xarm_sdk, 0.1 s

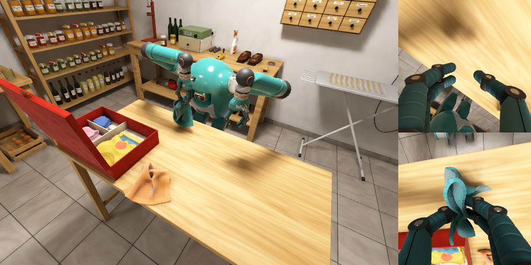R 432 47 180, -1 -5 -100, 9 99 -5, 4, tips 0 -17 145, 12 3 148, -12 4 146. L 492 376 194, 0 0 -100, 65 -76 0, 28, tips 0 23 145, 12 -22 147, -12 -22 147. Base. Camera 1203 565 714, -69 -36 -63, -50 86 5
right.set_servo_cartesian([431.9, 46.7, 179.6, -177.1, -0.4, 174.9])
right.set_gripper_position(27)
right.move_thumb(0.0, -17.4, 145.3)
right.move_index(11.5, 3.3, 147.6)
right.move_middle(-11.5, 4.2, 146.3)
left.set_servo_cartesian([492.1, 375.5, 194.1, -179.9, 0.2, 40.2])
left.set_gripper_position(189)
left.move_thumb(0.0, 23.2, 145.3)
left.move_index(11.5, -21.9, 146.9)
left.move_middle(-11.5, -21.9, 146.7)
base.move(0.0, 0.0, 0.0)

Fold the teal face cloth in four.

right.set_servo_cartesian([431.9, 46.7, 179.6, -177.2, -0.5, 174.9])
right.set_gripper_position(1)
right.move_thumb(0.0, -1.6, 138.7)
right.move_index(11.5, -11.2, 140.2)
right.move_middle(-11.5, -7.0, 140.7)
left.set_gripper_position(187)
left.move_thumb(0.0, 23.3, 145.3)
left.move_index(11.5, -22.0, 146.8)
left.move_middle(-11.5, -22.0, 146.7)
base.move(0.2, 0.2, 0.0)
